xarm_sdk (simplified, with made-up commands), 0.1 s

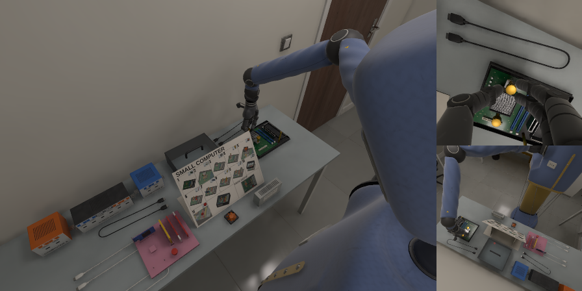R 817 -595 79, 0 0 -100, 25 -97 0, 23, tips 0 -23 176, 15 22 178, -15 22 178. Base. Camera 135 196 1065, 52 -42 -74, -65 -76 -3
arm.set_servo_cartesian([817.3, -595.4, 78.6, 180.0, 0.0, 14.3])
arm.set_gripper_position(127)
arm.move_thumb(0.0, -23.4, 176.3)
arm.move_index(15.2, 22.1, 178.0)
arm.move_middle(-15.2, 21.7, 177.8)
base.move(0.0, 0.0, 0.0)

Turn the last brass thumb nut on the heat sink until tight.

arm.set_servo_cartesian([817.4, -595.3, 78.4, 179.6, 0.2, 13.3])
arm.set_gripper_position(98)
arm.move_thumb(0.0, -19.4, 176.3)
arm.move_index(15.2, 17.1, 178.0)
arm.move_middle(-15.2, 17.7, 177.8)
